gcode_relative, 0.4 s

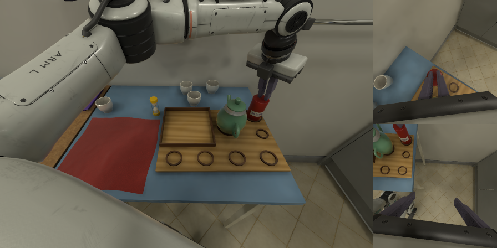R 392 -338 960, 24 7 -97, 30 -95 0, 128. L 624 -51 895, 36 -18 -92, -44 -90 0, 12. Base. Camera 138 33 1188, 62 27 -73, 41 -91 0

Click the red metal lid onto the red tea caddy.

T2 G91 G1 X1.8 Y-1.3 Z51.4 A0.0 B0.0 C0.0 S12.9
